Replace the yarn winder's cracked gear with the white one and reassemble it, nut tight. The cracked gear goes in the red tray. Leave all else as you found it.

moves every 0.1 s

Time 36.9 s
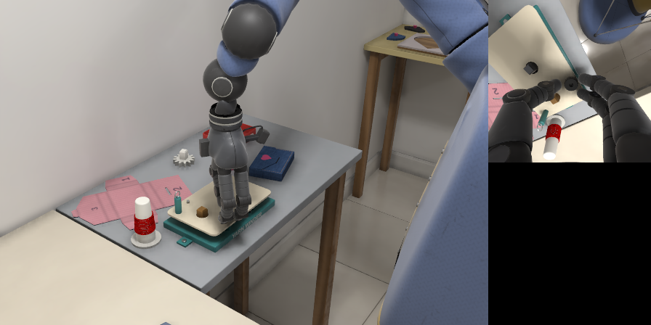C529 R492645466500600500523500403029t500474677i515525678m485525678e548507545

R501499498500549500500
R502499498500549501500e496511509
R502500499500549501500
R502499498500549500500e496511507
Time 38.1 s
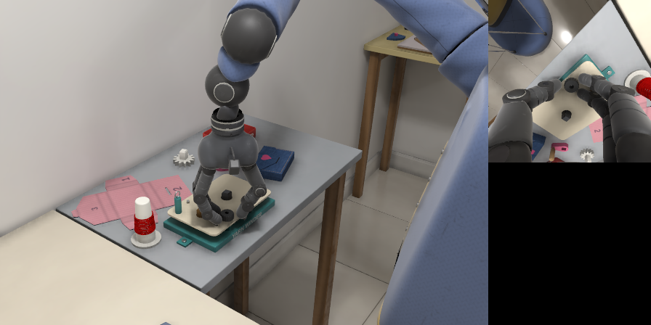C529 R493647465500600500400500490029t500474677i515525678m485525678e543519552

hold
Rt500504500i500495500m500496500
Rt500505500i500494500
Rt500505500i500494500m500496500
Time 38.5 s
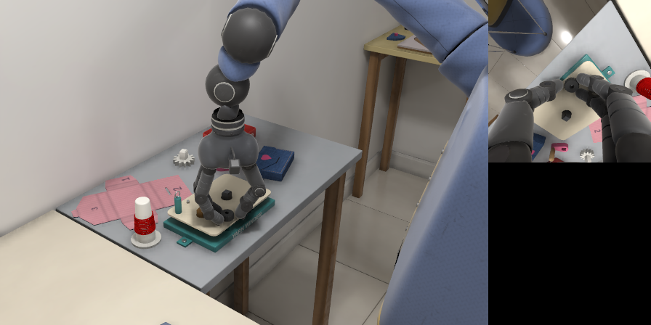C529 R493647465500600500400500490021t500478677i515521679m485522678e543519552

R500499498500499500500t500505500i500498500m500496500
R500499499500498500500t500505500i500500499m500496500
R500499499501495500500t500501500m500499500
R500499499501483500500t500505498i500494498m500497499
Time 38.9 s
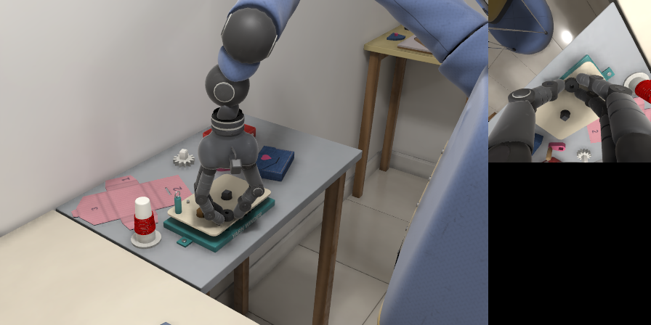C529 R493647465500600500401500484018t500480677i515521678m485520678e543519552

R500499499500470500500t500510495i500489497m500493497e503494498
R500499500500460500500t500515493i500487496m500490496
R499498500500454500500t500514494e505491496
R499498500500451500500m500490497
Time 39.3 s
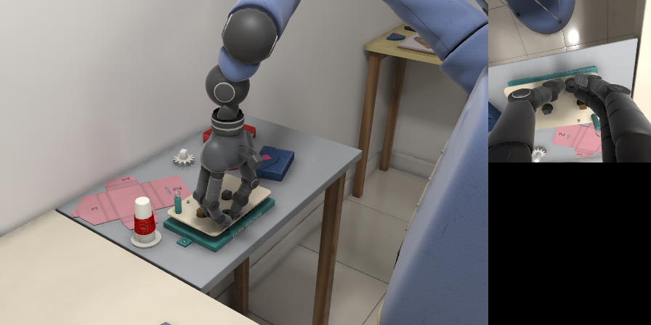C529 R493647465500600500428500431014t500482676i515518677m485519677e544515550

R499498499500451499500e504490494
R499498499500451499500i500490497
R499498498500451500500e504489492
R499498498500450500500
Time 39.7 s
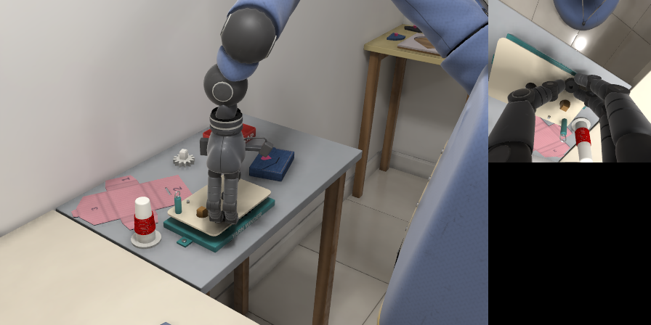C529 R492647465500600500492500400014t500481676i515517678m485518677e546511547

R499498498500450500500e504490492
R499498498500451500500
R499498498500451500500e504489491
R499498498500451500500
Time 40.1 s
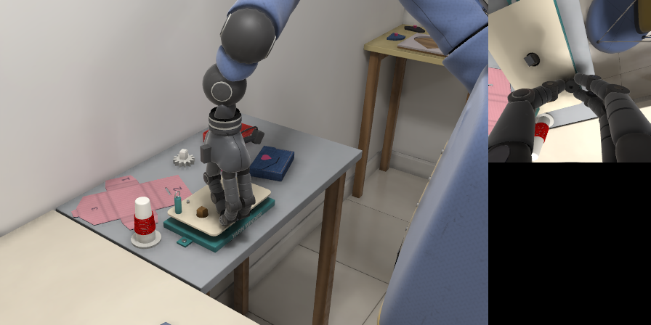C529 R491647465500600500560500420014t500481676i515517678m485518677e547507544

R500498497500451500500e503489490
R500498497500451500500
R500498497500451500500e503490489
R500498497500451500500
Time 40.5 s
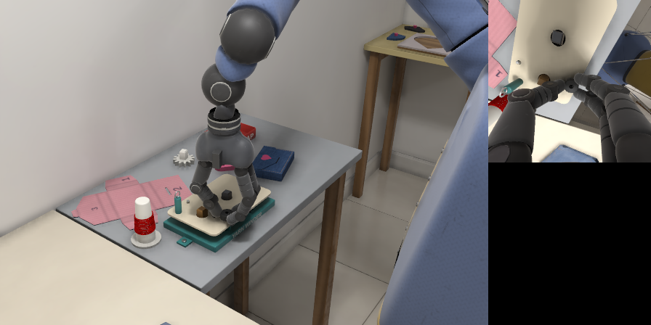C529 R491647465500600500598500479014t500481676i515517678m485518677e549502539

R501498497500451500500e504490489
R501498497500450500500
R501498497500449500500e505489487
R502498497500448500500
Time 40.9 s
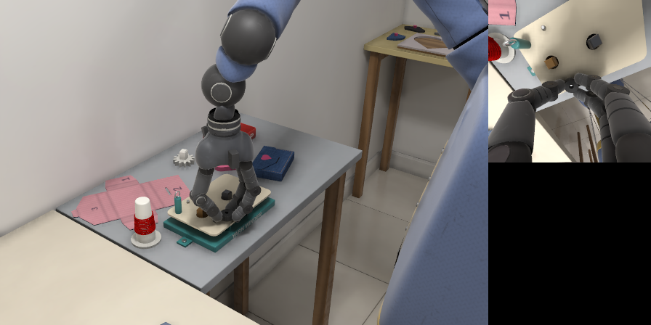C529 R491647464500600500587500550014t500481676i515517678m485518677e550497534

R502498497500448500500
R502498498500448499500e504490488
R502498498500449499500
R502498498500449500500e506489487
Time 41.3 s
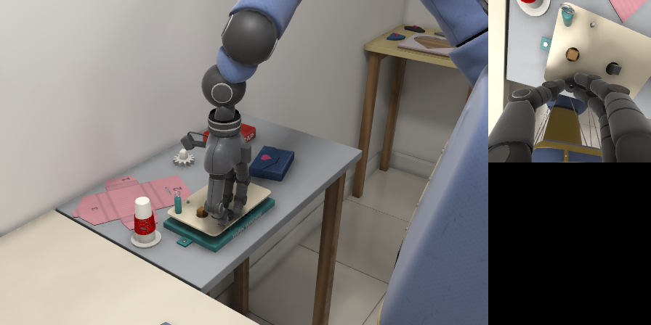C529 R492647464500600500529499596014t500482676i515517678m485518678e552493528

R503498499500449500500
R503498499500449500500e506490488
R502498499500449499500
R502498500500450499500e505491488
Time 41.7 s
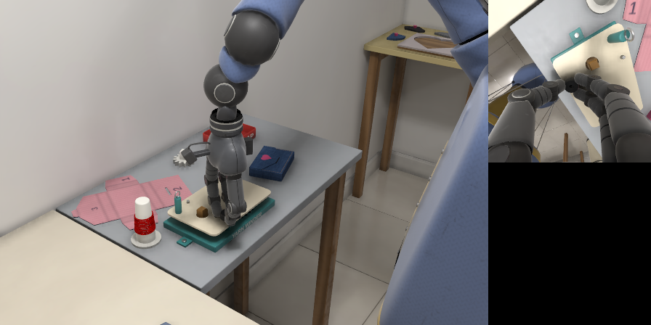C529 R492647464500600501456500590014t500482676i515517678m485518678e554488522

R502498500500451500500
R502498500500451500500e506491488
R501498500500453499500
R501498500500458499500e504493488
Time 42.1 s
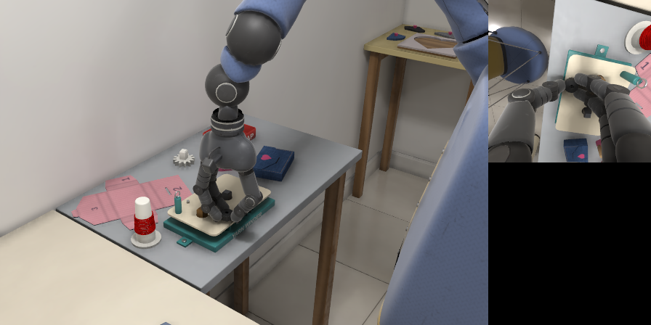C529 R493647464500600500409500541014t500482676i515517678m485518678e557485516

R501498500500470500500
R501498500500486500500
hold
R500498499
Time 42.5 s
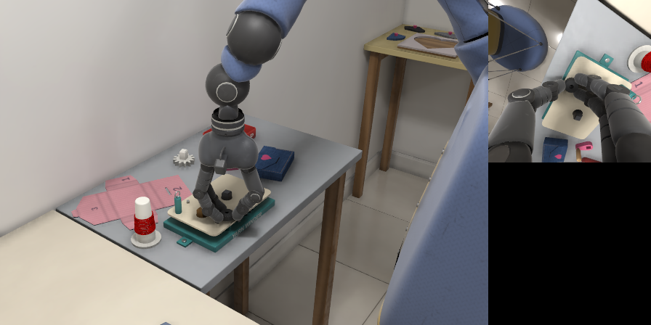C529 R493647464500600500403500523014t500482676i515517678m485518678e558483514

hold
Rt500507497i500495498m500496498
R500497499500503500500t500501500i500500501m500499500
R500495499500511500500t500499500i500501500m500501500
R500494498500524500500t500498500i500503500m500502500
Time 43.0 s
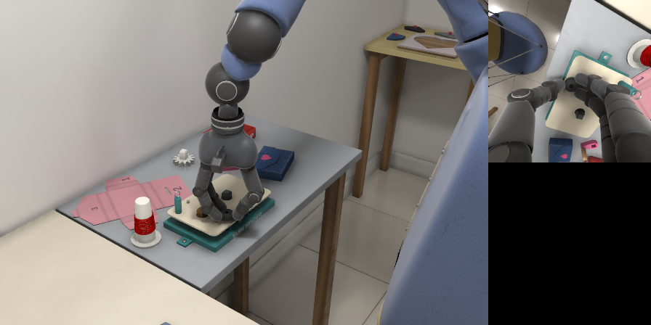C529 R493646464500600500406500533017t500480677i515519679m485520678e558483515

R500494498500536500500t500497499i500504499m500504499e499504510
R500496498500544500500t500495500i500506500m500505500e497506511
R500497498501548500500t500495500i500505500e495508513
R499498498501549500500i500503500
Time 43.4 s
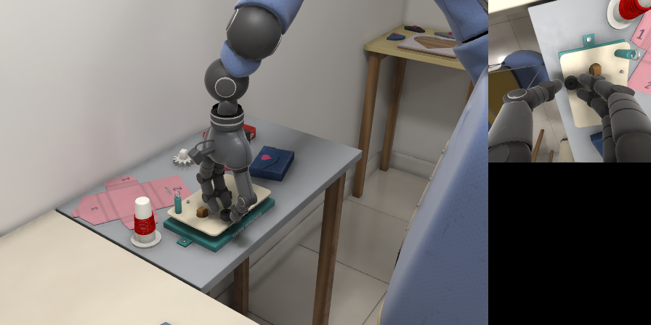C529 R492644464500600500445500584027t500475676i515525678m485524678e557485520

R499499498500549500500e493511515
R499500498500550501500
R499500499500551501500e494511513
R499499499500551500500
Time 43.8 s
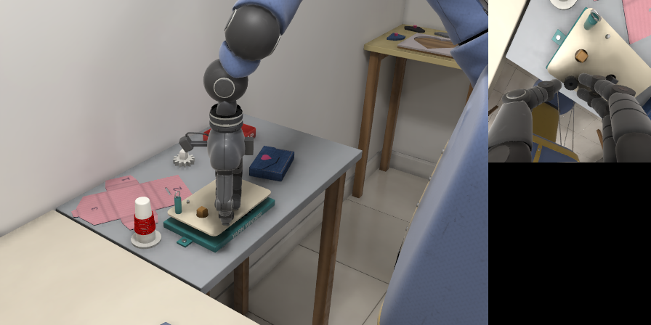C529 R492644464500600500515500599029t500474676i515525678m485525678e555490526

R499498499500551500500
R499499499501552500500e493512513
R499500499501552500500
R499500499500551500500e494511512
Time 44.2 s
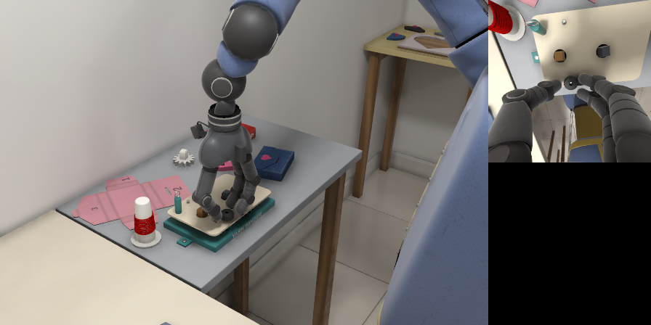C529 R492644464500600500579500561029t500474676i515525678m485525678e553495532

R499499500500551501500
R500498500501551501500
R501499500501551500500e494512512
R500499500500549500500
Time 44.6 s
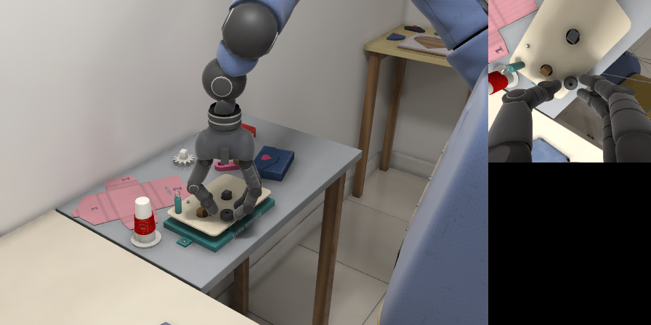C529 R491644465500600500600500492029t500474676i515525678m485525678e551499537

R500500500500549500500e495511511
R501500500500549500500
R501499499501549500500e495511510
R501499500501549500500
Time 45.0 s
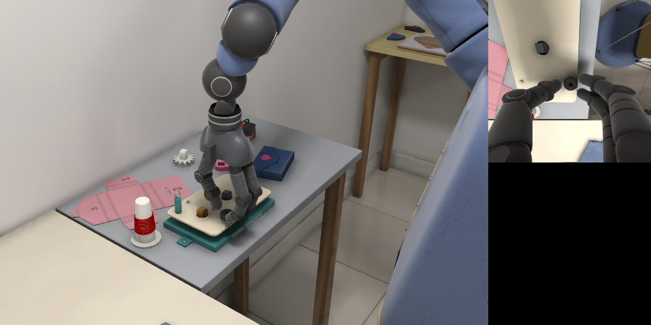C529 R492644465500600500570500428029t500474676i515525678m485525678e549504542

R501499499500549500500e496510509
R501499499500549501500
R502499499501549501500
R502499499500549500500e496512509
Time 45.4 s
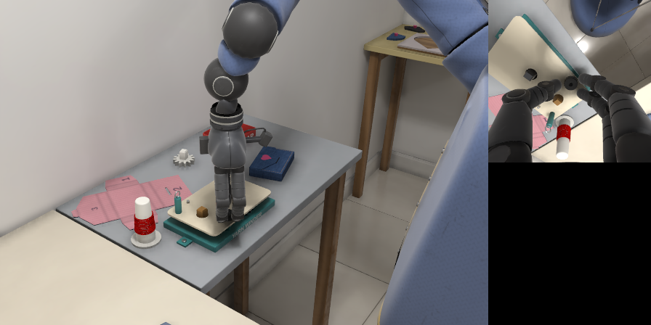C529 R492644465500600500505500400029t500474676i515525678m485525678e547508546

R501500499500549500500
R501499499500549500500
R501499498500549500500e496512508
R501500498500549500500
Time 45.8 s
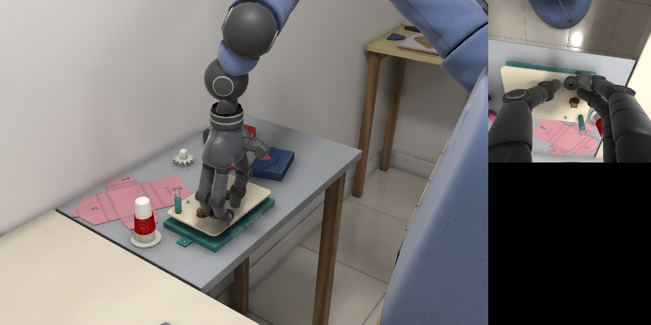C529 R492644465500600500438500422029t500474676i515525678m485525678e546513549

R502501497501549500500e494511506
R501502497500548500500
R501504498500544501500e494512506
R500504499500537501500e496510505
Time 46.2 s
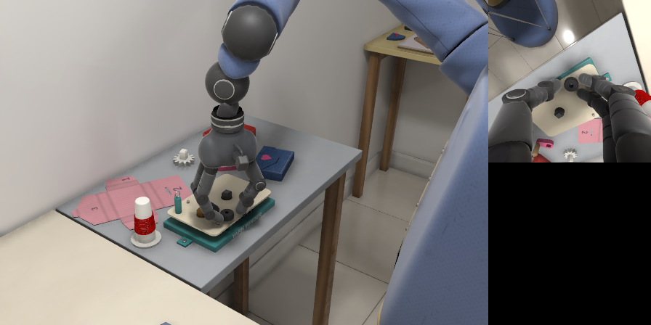C529 R493646465500600500403500477029t500474676i515525678m485525678e544517552

R501502498500522500500
hold
hold
R500499499501500500500
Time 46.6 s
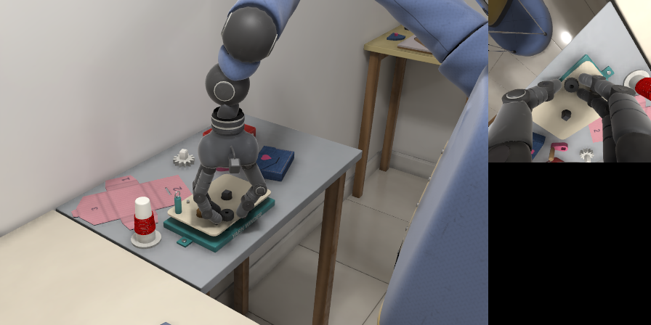C529 R493646465500600500401500490029t500474676i515525678m485525678e543519553

hold
R500499498500500500500
Rt500504500i500496500m500496500
Ri500495500m500495500
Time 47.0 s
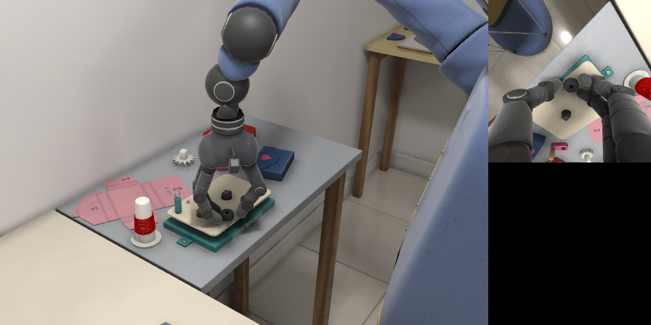C529 R493646465500600500400500490025t500476676i515524678m485523678e543519552

Rt500504500i500495500m500495500
Rt500504500i500495500m500495500
R500499499500499500500t500504500i500495500m500500499
R501499499500498500500t500499500i500498500m500501500
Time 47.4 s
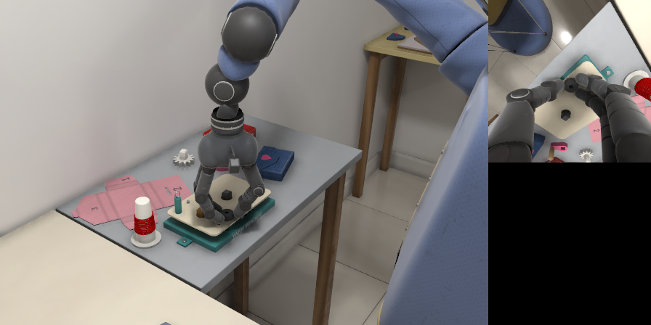C529 R493646465500600500401500489019t500479677i515519679m485521678e543519552

R501500499500495500500t500504498i500496498m500495498
R500500499500483500500t500509497i500493497m500490498
R500499500501470500500t500506498i500495498m500493498e502494497
R500499500501460500500t500507498i500494498m500494498
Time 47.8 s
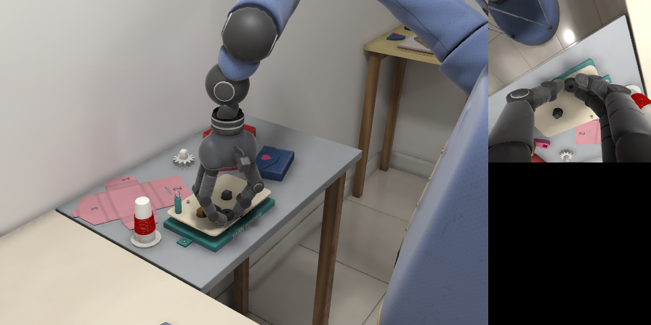C529 R493646465500600500409500459017t500480676i515519678m485520678e543518552

R500499500500454500500t500509497i500493498m500493498e504491495
R500499500500451499500t500510496i500492497m500491497
R499499500500451499500t500512496i500491497m500490497e504490494
R499499499500451500500t500513495i500489496m500488496
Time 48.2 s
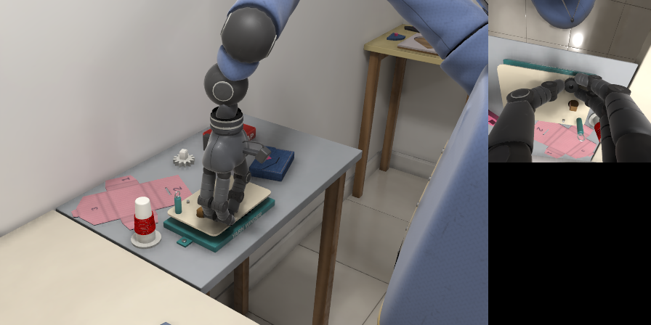C529 R492646465500600500457500410016t500480676i515518678m485519678e545513549

R499499499500451500500m500489496e504490493
R499499499500451500500
R499499498500451500500i500491497e504490492
R499499498500450500500
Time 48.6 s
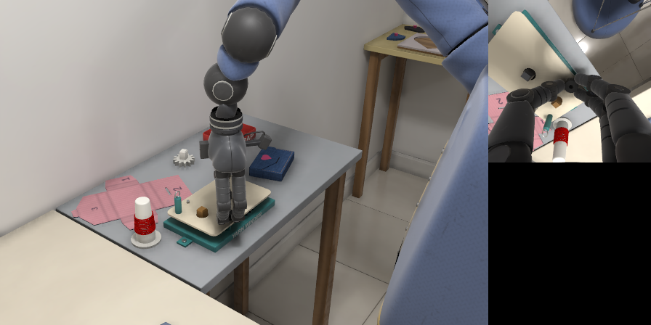C529 R492646465500600500527500404016t500480676i515518678m485519678e547509546

R499498498500451500500e504490491
R499499498500451499500
R499499497500451499500
R499499497500450500500e503490490
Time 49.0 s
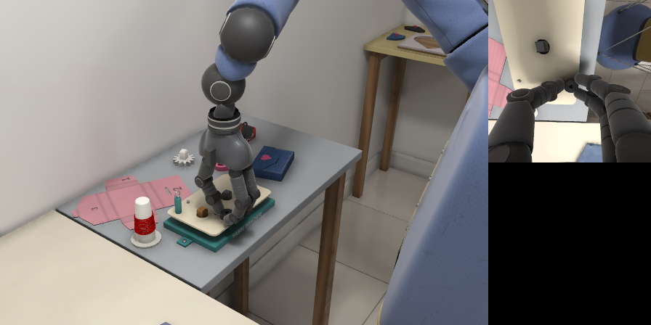C529 R491646465501600500584499445016t500480676i515518678m485519678e548505542

R500499497500450500500
R500498497500451500500e504489489
R500499497500451500500
R501499497500450500500e504490489
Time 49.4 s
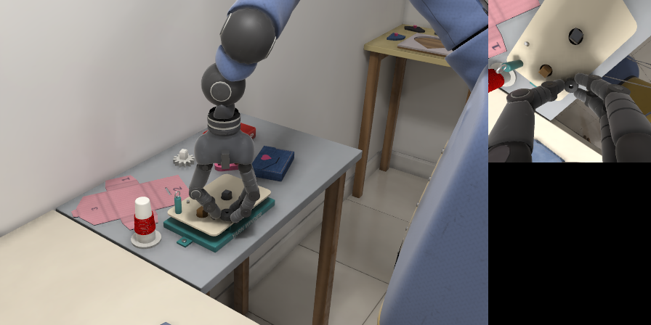C529 R491646465500600500599500515016t500480676i515518678m485519678e549500537

R501498497500449500500
R502499497500449500500e504490488
R502499497500449500500
R502498497500449499500e505490488
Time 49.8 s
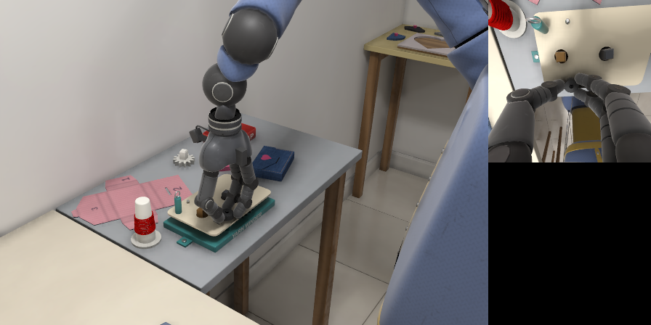C529 R491646464500600500563500578016t500480676i515518678m485519678e551495531

R502498497500448499500
R503499498500448499500e505490487
R503499498500449500500
R503498499500449500500e505490488
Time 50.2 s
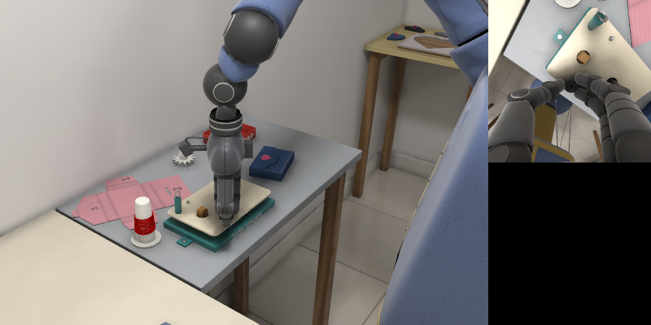C529 R492646464500600501492499600016t500481676i515518678m485519678e554491526

R503498499500449499500e505490487
R502499499500450499500
R502498500500451499500e505492488
R502498500500451500500
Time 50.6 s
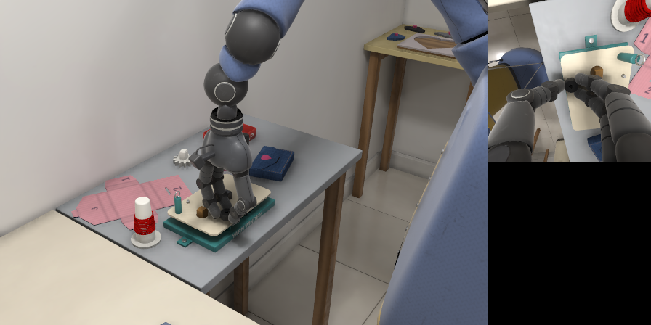C529 R492646464500600500428500569016t500480676i515518678m485519678e556486520

R502499500500454500500e505492487
R502499500500459499500
R501498500500470499500
R501498500500485500500
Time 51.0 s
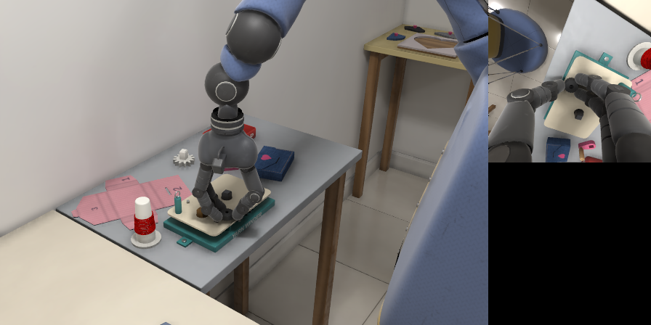C529 R493646464500600500403500524016t500481676i515518678m485520678e558483515

hold
hold
R501498499500502500500t500509496i500492497m500492497
R501497499500506500500t500503499i500497499m500497499
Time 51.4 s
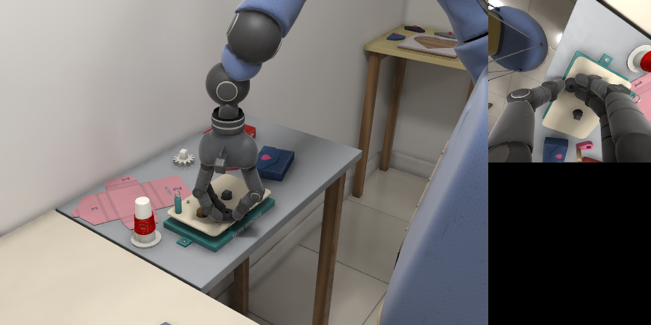C529 R493646464500600500403500524016t500481676i515519678m485520678e558483515

R500495499500518500500t500499500i500501500m500501500e500501503
R500493498500530500500t500498500i500502500m500502500
R500493498501541500500t500497500i500503500m500503500
R500496498501547500500t500496500i500504500m500504500e495509514
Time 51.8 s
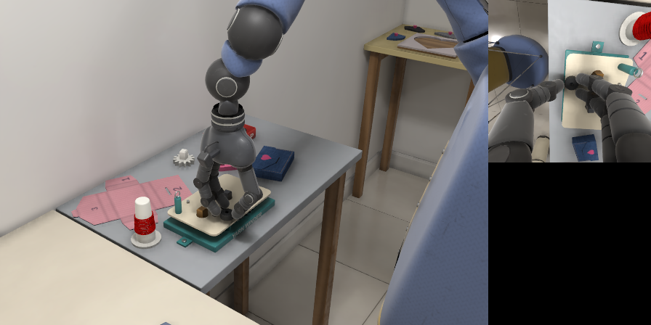C529 R493644464500600500424500565022t500478676i515521678m485523678e558484518

R499499498500549500500t500496500i500504500m500503500e494510514
R499500498500549500500t500497500
R499499498500549500500i500502500
R499499498500550501500e494510514
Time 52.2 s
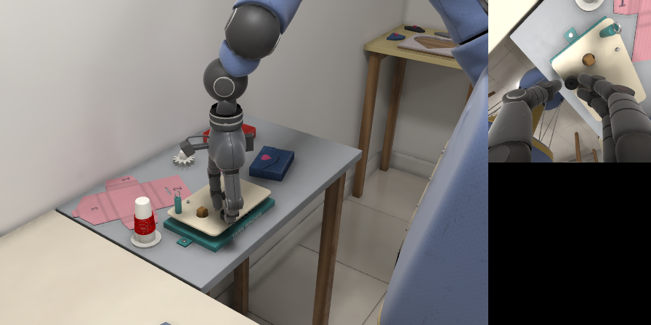C529 R492644464500600500486500599028t500474676i515525678m485525678e556488525

R499499499501550501500t500499500
R499499499501549500500
R499500499500549500500e493512514
R499499499500549500500
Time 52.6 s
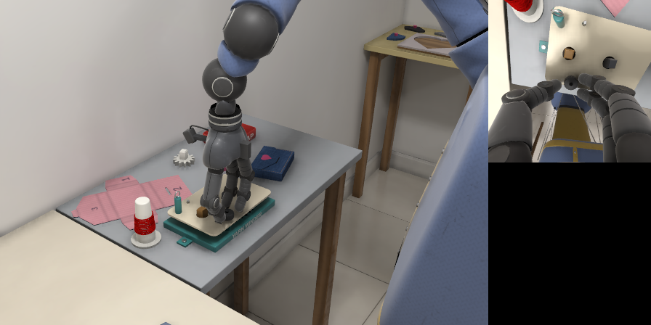C529 R492644464500600500556500583029t500474676i515525678m485525678e554493530

R499499499500550500500e495511512
R499499500500550501500
R499499500501549501500
R500499500501549500500e494511511
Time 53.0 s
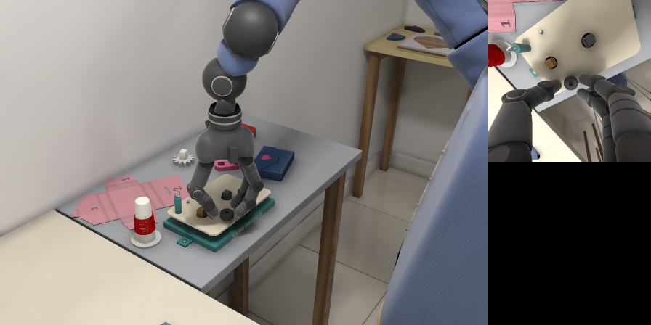C529 R491644464500600500597500525029t500474676i515525678m485525678e552497535

R500500499500549500500
R500500500500549500500e495511512
R501502500500550500500
R501502500501547500500
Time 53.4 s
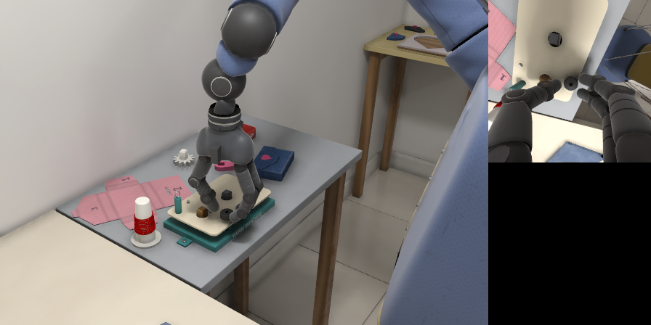C529 R491645465500600500589500455029t500474676i515525678m485525678e550502540

R501504500501541500500e493512508
R500503499500530500500e495508505
R501502498500516500500
R501500499
